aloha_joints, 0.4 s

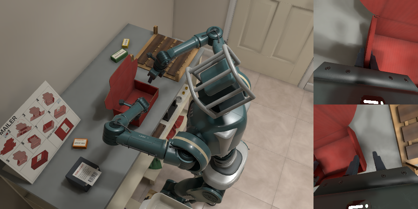R joints 104 48 -107 111 -101 71 -115, 499 -195 113, 34 1 -94, 0 -100 -1, 40. L joints 98 20 -118 105 -123 72 -77, 504 76 28, 52 12 -85, 12 -99 -7, 11. Torso joints 368. Base. Camera -162 762 1365, 34 -51 -79, -84 -55 0
[1.709, 0.345, -2.052, 1.841, -2.146, 1.251, -1.352, 0.10, 1.820, 0.837, -1.861, 1.934, -1.766, 1.248, -1.999, 0.37, 0.368, 0.000, 0.000, 0.000]

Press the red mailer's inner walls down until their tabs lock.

[1.673, 0.163, -2.003, 1.774, -2.084, 1.418, -1.167, 0.08, 1.819, 0.837, -1.861, 1.933, -1.766, 1.247, -2.000, 0.37, 0.368, 0.000, 0.000, 0.000]
